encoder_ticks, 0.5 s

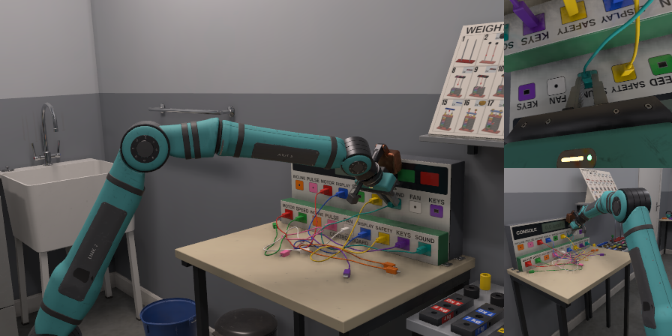R joints 15 24 77 35 42 -51, 1021 -172 147, 70 21 -68, -29 96 0, 16. Camera 66 -1405 531, 38 91 -18, 92 -39 -4
2221,2321,2924,2447,2529,1472,16

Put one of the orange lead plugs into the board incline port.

2225,2308,2933,2443,2533,1480,27
